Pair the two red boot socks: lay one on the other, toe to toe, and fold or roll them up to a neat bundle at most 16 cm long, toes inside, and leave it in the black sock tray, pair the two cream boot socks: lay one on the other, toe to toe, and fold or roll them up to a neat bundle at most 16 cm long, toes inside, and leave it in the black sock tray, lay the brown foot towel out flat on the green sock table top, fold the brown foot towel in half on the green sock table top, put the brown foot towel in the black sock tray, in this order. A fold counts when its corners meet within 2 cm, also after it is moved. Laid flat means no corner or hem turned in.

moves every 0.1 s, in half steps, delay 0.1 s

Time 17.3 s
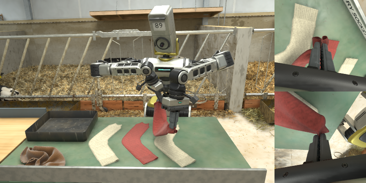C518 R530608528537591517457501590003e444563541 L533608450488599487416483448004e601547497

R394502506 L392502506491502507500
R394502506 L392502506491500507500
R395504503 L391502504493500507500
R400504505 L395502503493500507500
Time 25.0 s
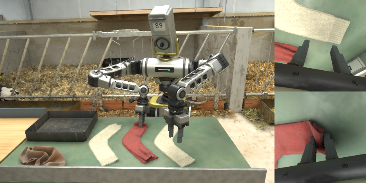C518 R503647527492598481538521590018e437577547 L540625454500600500552500415047e595550497

R497506492496502501492
hold
hold
hold
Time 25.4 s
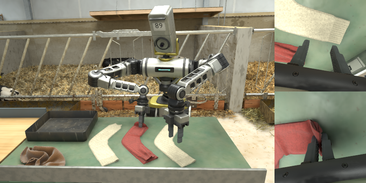C518 R502647526491597479539522589008e437577547 L540625454500600500553500415047e595550497

hold
R496488488506496499500
R495468477514492496500
R495444464521488493495
R493426454525484490500
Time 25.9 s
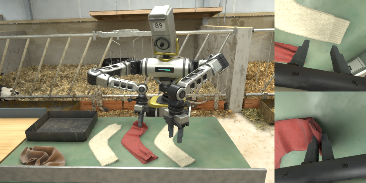C518 R501642523494599486536516592008e436574547 L540625454500600500553500415047e595550497

R491422441523478491500
R487428427515472494500
R485450413508466499500
R484476403502462500500
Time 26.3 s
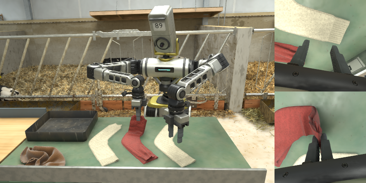C518 R499627509500600499519501598005e437566547 L540625454500600500553500415047e595550497

R483514401500462500500
R483548410500466500500
R485566427498472500500
R490566443498476500500
